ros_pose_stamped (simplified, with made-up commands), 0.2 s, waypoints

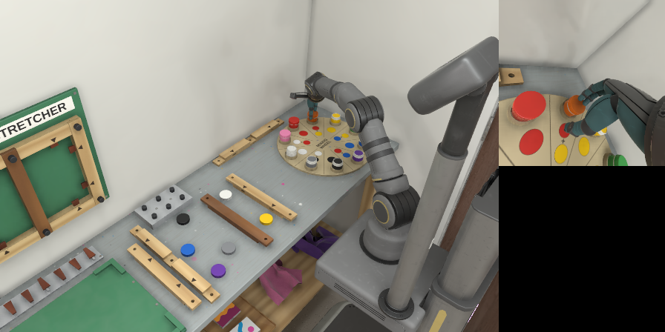R 568 -318 58, 0 0 -100, 49 -87 0, 47, tips 13 9 104, 18 70 106, 4 69 105. Base. Camera -224 878 1019, 52 -55 -65, -74 -68 -1
pose: {position: {x: 0.5684, y: -0.3181, z: 0.0582}, orientation: {x: -0.967, y: -0.255, z: -0.001, w: 0.000}}
gripper: {position: 0.0475}
thumb: {thumb_x: 0.0128, thumb_y: 0.0093, thumb_z: 0.1045}
index: {index_x: 0.0179, index_y: 0.0695, index_z: 0.1055}
middle: {middle_x: 0.0036, middle_y: 0.0691, middle_z: 0.1054}
base: {forward: 0.0000, left: 0.0000, turn_left: 0.000}

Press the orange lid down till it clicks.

pose: {position: {x: 0.5656, y: -0.3135, z: 0.0450}, orientation: {x: -0.967, y: -0.254, z: 0.000, w: 0.001}}
gripper: {position: 0.0476}
thumb: {thumb_x: 0.0127, thumb_y: 0.0093, thumb_z: 0.1045}
index: {index_x: 0.0178, index_y: 0.0699, index_z: 0.1055}
middle: {middle_x: 0.0036, middle_y: 0.0693, middle_z: 0.1054}
base: {forward: -0.0001, left: -0.0001, turn_left: 0.000}
